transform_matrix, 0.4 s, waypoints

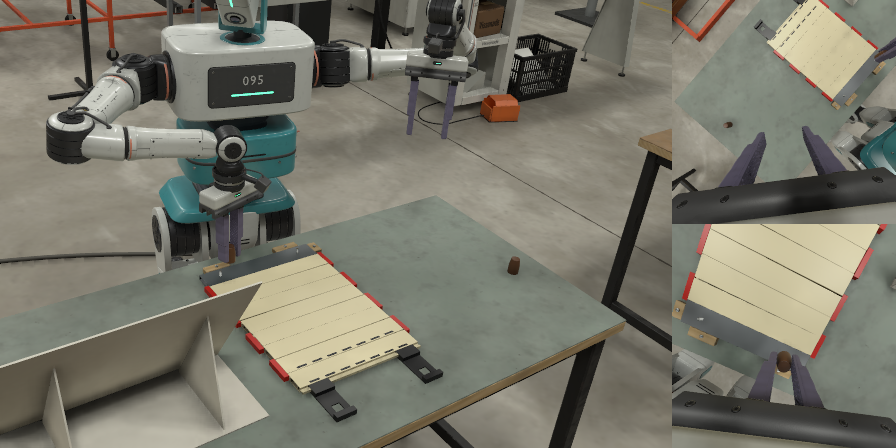R 352 -114 72, 1 1 -100, 46 -89 -1, 25. L 374 327 323, 15 -9 -98, -50 -87 0, 65. Base. Camera 1732 -557 1006, -77 39 -50, 41 91 8
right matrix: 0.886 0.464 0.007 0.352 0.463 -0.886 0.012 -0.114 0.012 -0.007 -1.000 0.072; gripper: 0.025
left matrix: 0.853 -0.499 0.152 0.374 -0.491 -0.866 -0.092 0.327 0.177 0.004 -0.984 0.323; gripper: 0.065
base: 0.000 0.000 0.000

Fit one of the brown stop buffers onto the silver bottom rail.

right matrix: 0.856 0.516 -0.001 0.345 0.516 -0.856 -0.001 -0.132 -0.001 0.000 -1.000 0.054; gripper: 0.013
left matrix: 0.853 -0.499 0.152 0.374 -0.491 -0.867 -0.090 0.328 0.176 0.002 -0.984 0.322
